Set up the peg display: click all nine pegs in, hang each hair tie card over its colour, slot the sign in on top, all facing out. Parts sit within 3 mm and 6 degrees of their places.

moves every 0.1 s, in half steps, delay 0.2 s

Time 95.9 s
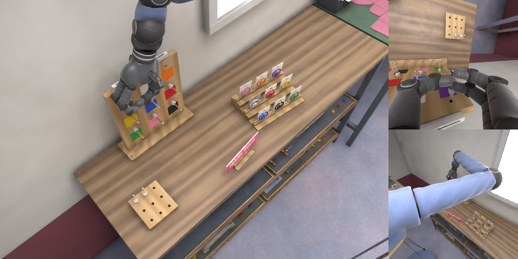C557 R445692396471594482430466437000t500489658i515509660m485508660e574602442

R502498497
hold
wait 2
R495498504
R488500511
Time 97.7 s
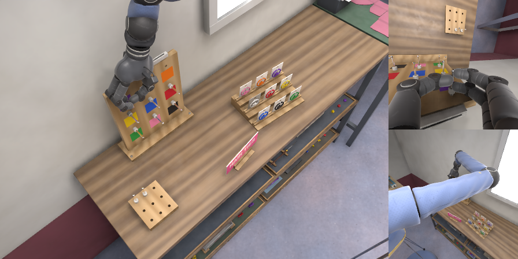C557 R440693400471594481430466437000t500489658i515509660m485508660e570602440

R486496517t500511493i500490494m500491495
hold
hold
R498494503
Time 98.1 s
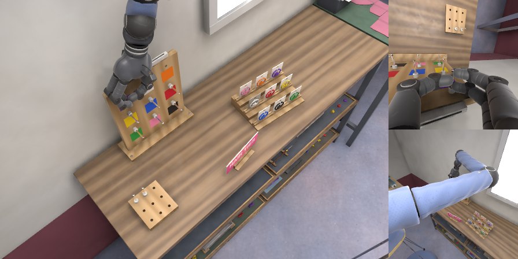C557 R439693402471594481430466437000t500489658i515509660m485508660e569602439

R504492498
R505492496
hold
R505492496
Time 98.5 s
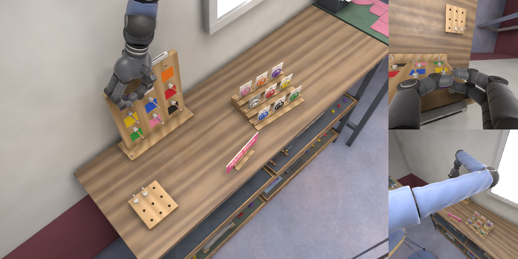C557 R439693402471594481430466437000t500489659i515509660m485508660e570602440

hold
hold
hold
R502496497t500506497i500495498m500495497
